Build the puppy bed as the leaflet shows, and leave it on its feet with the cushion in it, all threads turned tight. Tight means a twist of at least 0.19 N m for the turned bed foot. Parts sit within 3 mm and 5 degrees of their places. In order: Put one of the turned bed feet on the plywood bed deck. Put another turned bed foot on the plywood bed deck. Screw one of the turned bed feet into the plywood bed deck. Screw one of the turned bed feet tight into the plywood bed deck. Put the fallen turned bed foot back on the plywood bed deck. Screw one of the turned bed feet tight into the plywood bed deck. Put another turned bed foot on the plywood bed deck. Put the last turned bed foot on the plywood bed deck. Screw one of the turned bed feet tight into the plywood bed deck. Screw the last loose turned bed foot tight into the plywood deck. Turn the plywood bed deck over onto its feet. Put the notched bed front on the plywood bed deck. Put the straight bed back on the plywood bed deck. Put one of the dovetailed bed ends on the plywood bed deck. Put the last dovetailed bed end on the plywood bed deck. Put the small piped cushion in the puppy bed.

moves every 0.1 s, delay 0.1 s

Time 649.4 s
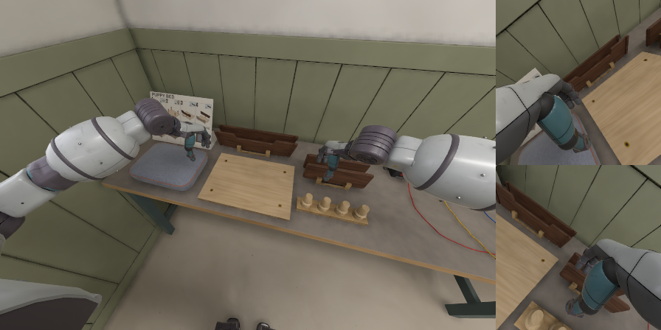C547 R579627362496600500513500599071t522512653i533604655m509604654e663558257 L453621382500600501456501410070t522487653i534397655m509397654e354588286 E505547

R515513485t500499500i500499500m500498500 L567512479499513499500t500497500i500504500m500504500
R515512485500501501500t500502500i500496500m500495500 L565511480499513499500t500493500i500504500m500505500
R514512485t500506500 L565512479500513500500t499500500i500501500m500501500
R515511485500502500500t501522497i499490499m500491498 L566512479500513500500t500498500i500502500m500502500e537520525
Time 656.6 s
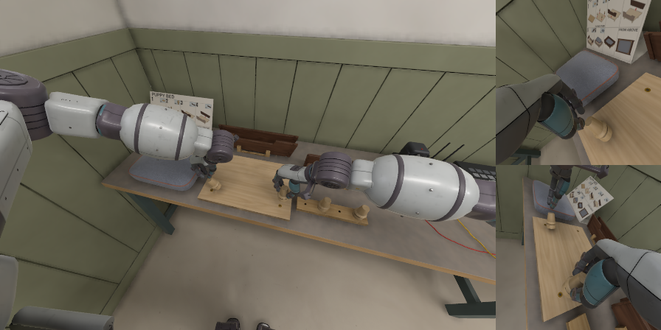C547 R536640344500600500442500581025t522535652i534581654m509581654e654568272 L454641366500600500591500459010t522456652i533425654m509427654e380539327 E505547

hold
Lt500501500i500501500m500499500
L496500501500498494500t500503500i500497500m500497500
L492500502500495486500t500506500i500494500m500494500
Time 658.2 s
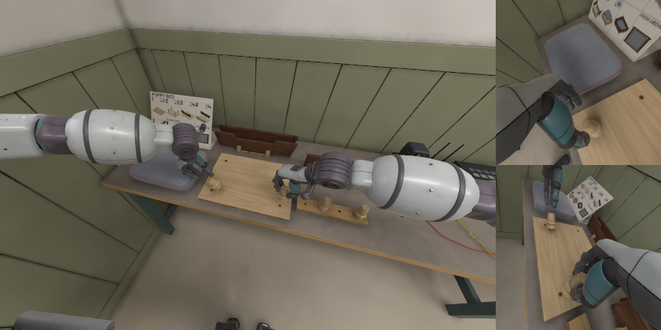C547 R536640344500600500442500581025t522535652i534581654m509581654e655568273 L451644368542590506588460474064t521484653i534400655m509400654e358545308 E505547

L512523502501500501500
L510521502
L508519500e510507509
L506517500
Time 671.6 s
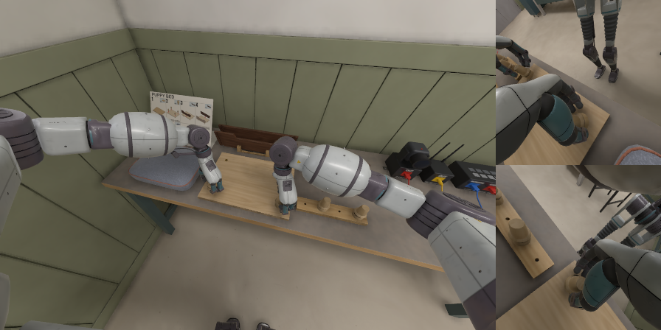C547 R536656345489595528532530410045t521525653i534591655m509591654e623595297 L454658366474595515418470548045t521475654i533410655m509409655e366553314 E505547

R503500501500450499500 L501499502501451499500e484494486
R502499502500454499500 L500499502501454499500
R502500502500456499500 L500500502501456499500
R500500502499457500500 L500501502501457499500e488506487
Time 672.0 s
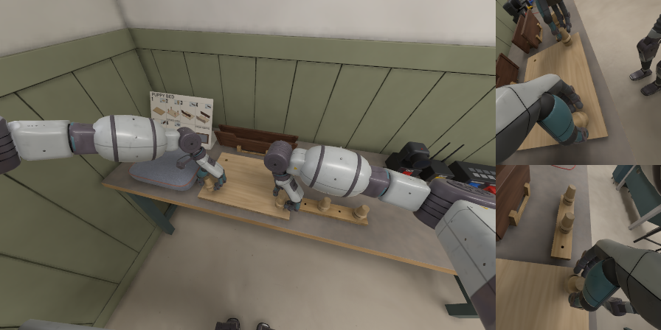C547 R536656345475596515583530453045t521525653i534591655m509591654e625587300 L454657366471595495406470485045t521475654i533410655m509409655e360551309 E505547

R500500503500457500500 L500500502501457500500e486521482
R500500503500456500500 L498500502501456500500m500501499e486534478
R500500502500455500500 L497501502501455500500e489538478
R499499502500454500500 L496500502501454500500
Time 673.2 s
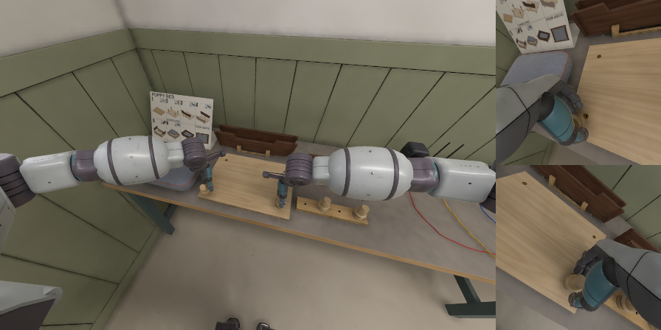C547 R536656345502596471501529596043t521526653i534589655m509590655e640563295 L454657366519595477558470424042t521473654i533411655m509410655e361574304 E505547

R497500499499449502500t500503500i500499500m500499500e506480499 L499499499500449501500t500495500i500505500m500499500
R497501497499452502500t501503499i499498499m500497499 L499501497499452502500t500495500i500505500
R498500498499465501500m500497499 L499500497499465502500t500497499i500502500m500503500e514511509
R499500498499484501500t501504499i500495499m500494499 L500500498500483501500t500494498i500503499m500505499
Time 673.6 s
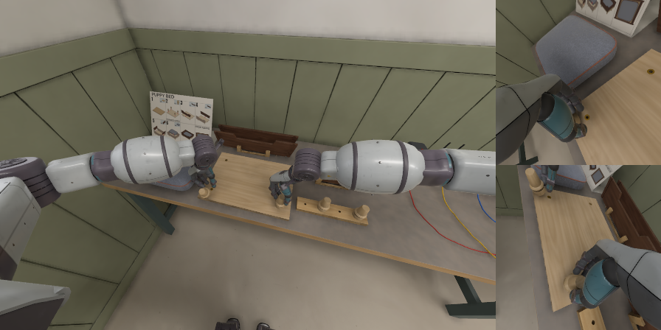C547 R536656345520596479438529573034t521533653i533586655m509589655e641556295 L453657366529595494593470480030t522465654i533419655m509410655e367580307 E505547

L500499500500496501500t500493498i500503499m500506499
R500500498499502501500t500504499i500495499m500494499 L500499500500501501500t500494499i500503499m500504499
R501500499499513501500t500505499 L500499501500513500500t500504502i500499501m500500501
R502500499499531500500i499495499m500493498 L501500501500530500500t500505502i500499501m500502501
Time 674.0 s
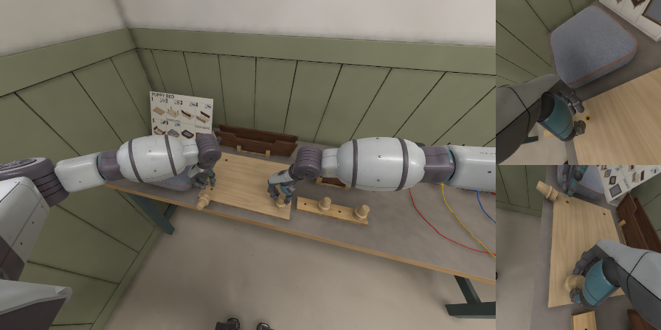C547 R536656345520596480434529569032t522534652i534585654m509588655e642556295 L454657366529596496595471485019t522458652i533422654m509416654e367580307 E505547

R503501499499543500500t501506499 L501500501500543500500t500504501m500504501e487485493
R503501499500549500500t501507499i499495499 L502500501500549500500m500505500
R503501499500552500500t501508498i499494499m500492498 L502499502500551499500m500504500
R503501499499555500500t501509498i499493499m500494499e490518507 L502500501500553499500e483483489
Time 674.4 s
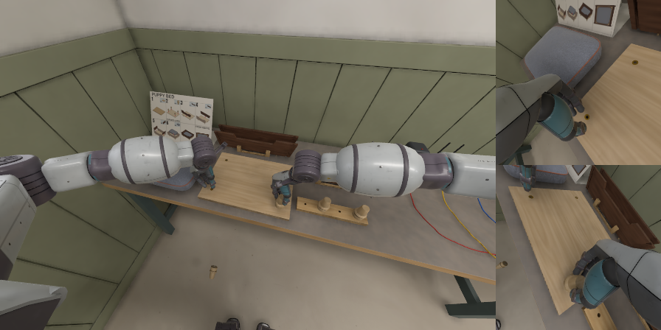C547 R536656346502596472493528596030t522535652i534585655m509585654e641563294 L454658366519596477563471428022t522463653i533421655m509420655e361574304 E505547

R503501498499557499500t501510498i499492499 L502499501500555499500
R503501498499557499500t501511497i499492498m500493498 L503499501500556499500
R502501498500555499500t500512497i499491498 L503500500500554498500e489486491
R502501497499553499500t501513497m500493498 L502500500500552498500
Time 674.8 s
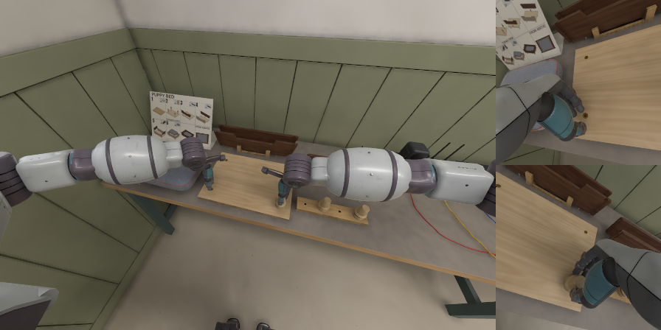C547 R536656345480596479562529573029t522534653i534583655m509584654e636571297 L454658366498595470495470405022t522463653i533421655m509421655e356568301 E505547

R502501497499550499500t501516496i498491498m500492498 L502499500500549498500
R501501497499547500500 L503501498500547499500
R501501497499546500500t502518495i498491497m500491497 L502500498500545499500e500491504
R500501497499545500500t502519495i498491498 L502499498499545499500
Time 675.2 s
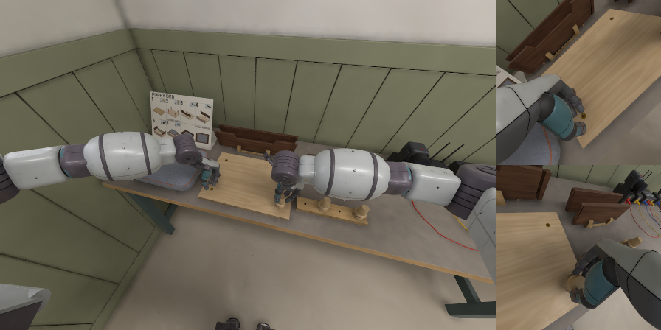C547 R536656345471596496594529517028t521534653i534582654m509584654e630580299 L454658366480596479436471429022t522463653i533421655m509421655e355564301 E505547

R500501497499545500500t502520495i498490498e487519503 L502500498499545499500
R500501497500545500500t503522494m499491497 L502500498499545499500
R500501498500546500500 L502500498499546499500
R499501498500546500500t504524493i498490497m500490497 L501499498499547499500
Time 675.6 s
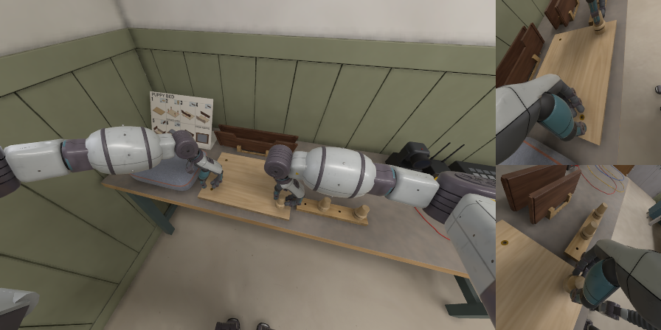C547 R536656345473596512589529465028t521533653i534582655m509583654e625588300 L454658366472596492408471473022t522463653i533421655m509421655e358563304 E505547

R499501498500548501500 L501499497499548499500e513500514
R499501498500550501500t504526492i499489496m500489496 L500499497499550500500
R499501499500553501500 L500500498499552500500
R498501499500556501500t505528492i498489497e503510490 L500500498499556500500e520500519
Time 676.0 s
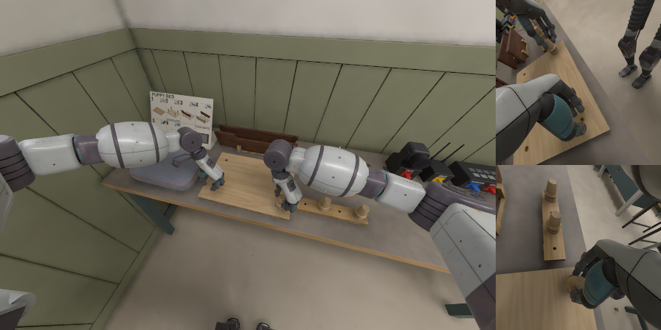C547 R536656345487596526546529416028t520533653i534581654m509583654e622596297 L454657366474596513412471538022t522463653i533421655m509421655e363564310 E505547

R498501500501559501500e510501491 L499500498499559501500
R498501500501561501500t506530490i498489497m499488495 L498499498499561501500
R499502501501562501500 L498501498499563501500e519496517
R499502501501563501500t506531489i498487496m500486495 L497500499499563501500
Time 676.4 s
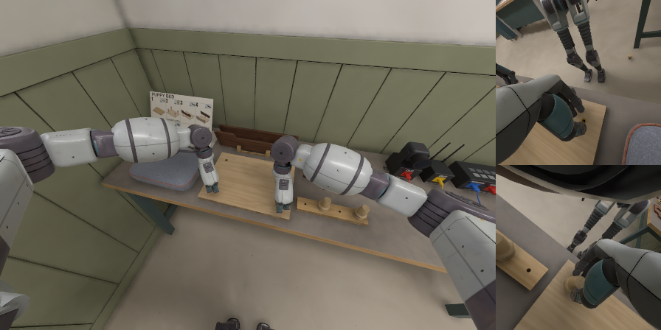C547 R535656344511596527468529410027t519534653i534581654m508583654e625599292 L454658365492596528470471591022t522463653i533421655m509421655e370563316 E505547

R500501502502563500500t505524493i499490498m500489497 L498498500500563501500t500502500i500499500m500498500e514491513
R500502502502562500500t502508498i500497499m500496499 L498500500500562501500t500505500i500495500m500495500
R501502502502558500500t501499500i500501500m500499500 L498499501500559501500t500508500i500492500m500492500e507489508
R502502501502539500500t501499500m500501500 L499499501500539501500t500510500i500490500m500490500
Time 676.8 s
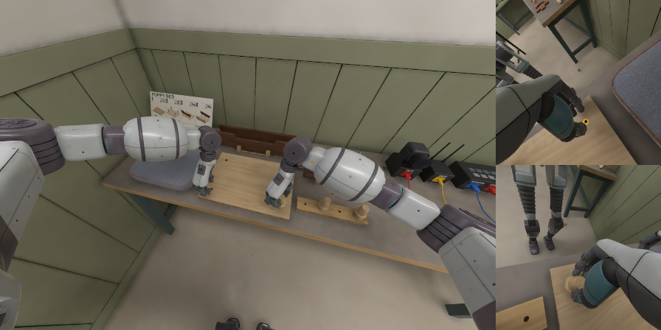C547 R535656345528596509410529467029t518533653i534581654m508584654e630604283 L454658366517595525551470581028t521466653i533418655m509418655e374559320 E505547

R502501500502517500500i500501500 L500499500500516501500t500507500
Rt501499500i500501500m500500499
Rt500497500i500503500m500502500 L500500501
R501501501t501492500i500508500m500506500
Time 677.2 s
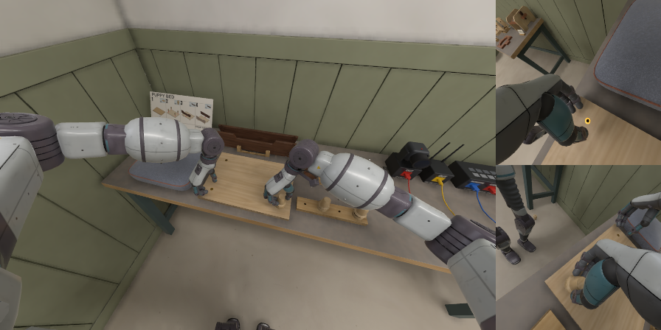C547 R535656345529596503405529491032t519532653i534583654m508586654e631604280 L454658366522596520569471566044t521474653i533410655m509409655e374558321 E505547

Rt501494500i499509500m501508500
R501500500i500506500m501505500
R501501500t501499500i500501500m501504501
Rm500499500
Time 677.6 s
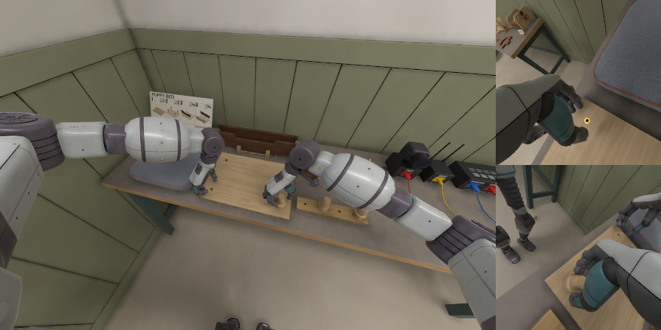C547 R536656345529596503405529491046t520525653i534592654m509593654e631604280 L454657366521596520569471566045t521474653i533410655m509409655e374558321 E505547

Rm500498500
Rm500497500
hold
R500500500500489500500 L500500499500490500500
R501500499500468500500 L501500499500469500500
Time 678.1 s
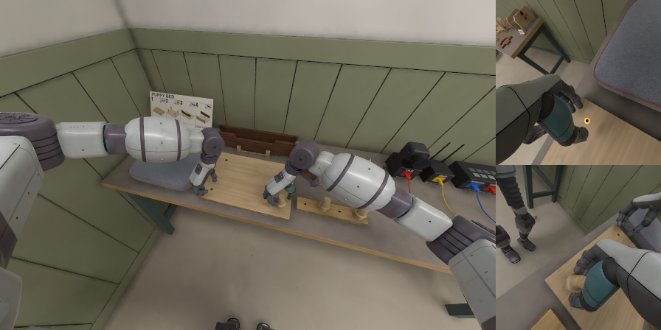C547 R536656345529596504405529490045t521525653i534591654m509592654e631604280 L454657366521596520568471567045t521474653i533410655m509409655e374558320 E505547

R501500498499450499500 L502501499500451500500e498509496
R501500498499443499500m500498500 L503502499500443500500
R502500498499441499500 L503501500500442500500e492507492
R503501498499441500500m500499500 L503500499500442500500
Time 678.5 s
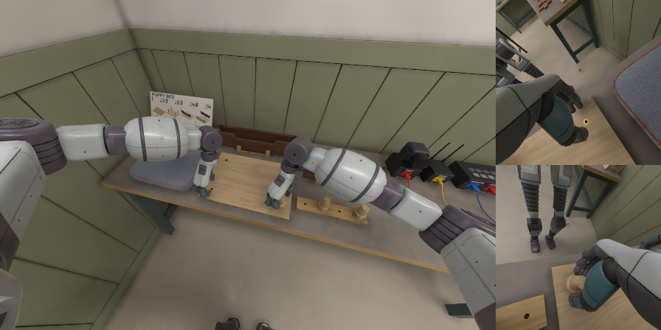C547 R536656345518596524441530425045t521525653i534591654m509591655e627600289 L454658366500596530502470596045t521474653i533410655m509409655e372562318 E505547

R503500499499442500500 L503499500500442500500e485504487
R503499499500442499500 L503500501500442499500
R503500500500442499500 L502501502500442499500e481502483
R502500501500443499500m500501500 L502501502500444499500
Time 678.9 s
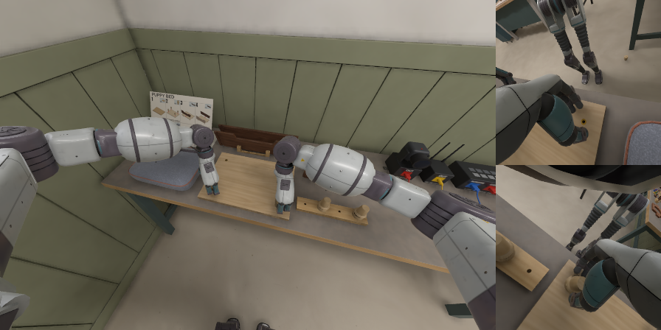C547 R536656345494595529516530406045t521525653i534591654m509590655e624594296 L454658366478595520431470566045t521474653i533410655m509409655e366564313 E505547

R502500502500446499500 L501499502501446499500
R502499502500448499500 L501499502501448499500e482497482
R502500501500451499500 L501500502501451499500
R502499502500452499500 L500500503501453500500
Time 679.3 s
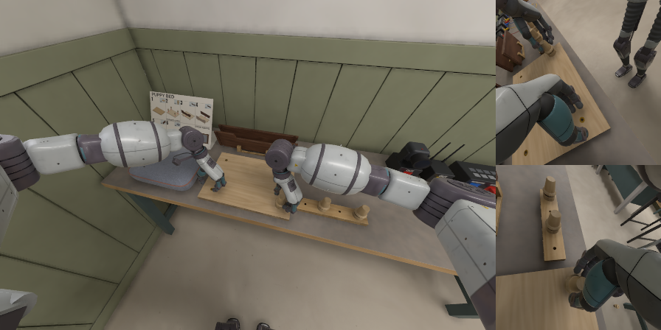C547 R536656345478596519571529436045t521525653i534591654m509591655e624587300 L454657366470595502405470510045t521474653i533410655m509409655e360563307 E505547

R501501502500453500500 L500501502501453500500e487508483
R500500503500453500500 L500500502501453500500e487523478
R500499502500454500500 L499501502502454500500e490532476
R500500502500454500500 L497501501502454500500
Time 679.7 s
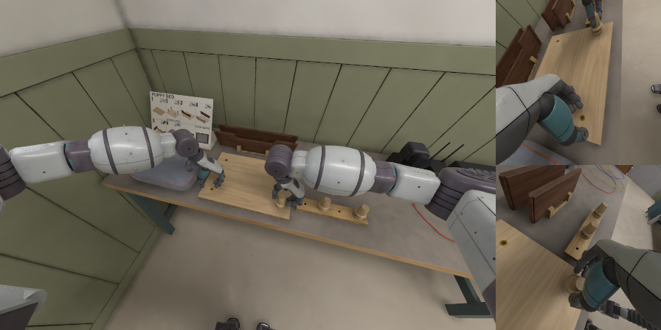C547 R536656345471596501596529494045t521525653i534591654m509591655e628579301 L454657366475595483419470449045t521474653i533410655m509409655e356571299 E505547

R500498502501453500500e514476497 L497499502502453500500
R499500502500452501500 L498500501501452501500
R499500502500451501500 L499501501501451501500
R498500502500449501500 L499500501501450501500
